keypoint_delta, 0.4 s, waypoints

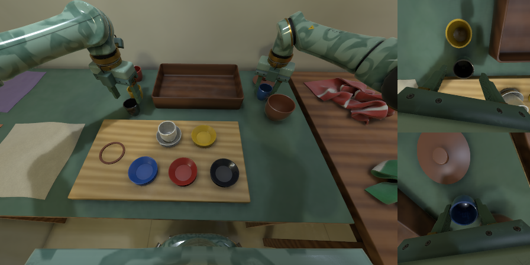R 255 405 466, 0 100 0, 91 0 -42, 50. L -239 358 385, 0 100 0, 96 0 -27, 73. Base. Head 0 56. Camera 438, 0 83 56, 100 0 0

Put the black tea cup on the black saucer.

R500500500504500498496500502 L500543500500500500500500500 B500500500
